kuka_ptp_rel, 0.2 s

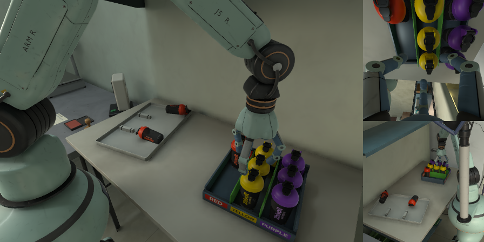R joints 46 31 97 5 49 66, 363 -373 162, 0 0 -100, -41 -91 0, 76, tips 0 -46 146, 40 23 146, -39 23 146. Torso joints 315. Base. Camera -32 -512 516, 62 59 -51, 67 -74 -5

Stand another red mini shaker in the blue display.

PTP_REL {A1 -4.50, A2 -4.09, A3 8.21, A4 1.25, A5 -4.30, A6 -0.88}
GRIP(76.1)
